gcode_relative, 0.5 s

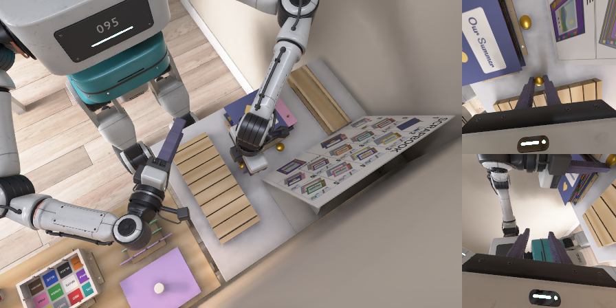R 371 17 213, -62 76 -18, -1 -24 -97, 50. L 496 142 33, 0 0 -100, 99 -16 0, 25. Base. Camera 664 -62 859, -25 22 -94, 57 82 4

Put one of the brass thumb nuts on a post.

T2 G91 G1 X-12.2 Y54.4 Z65.6 A-0.4 B0.1 C11.6 S12.3
